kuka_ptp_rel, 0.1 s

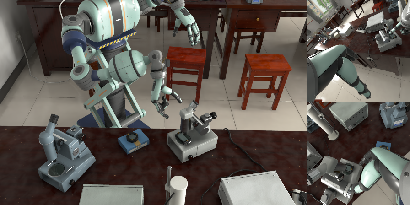R joints 76 30 -60 86 -136 101 -22, 701 -192 179, 64 36 -68, -7 -85 -52, 45, tips 15 6 124, 15 88 125, 6 43 74, -10 40 66. L joints 135 30 -108 109 92 -75 78, 515 68 329, 0 0 -100, -100 0 0, 96, tips 15 12 123, 21 -106 124, 4 -106 125, -13 -107 122. Torso joints 330. Camera 1317 -900 975, -55 54 -63, 69 72 1

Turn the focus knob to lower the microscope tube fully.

R: PTP_REL {A1 1.48, A2 0.30, A3 -4.22, A4 1.20, A5 -1.31, A6 -1.08, A7 5.42}
R: GRIP(44.4)
L: PTP_REL {A1 -0.04, A2 0.00, A3 -0.04, A4 0.08, A5 -0.07, A6 0.04, A7 0.09}
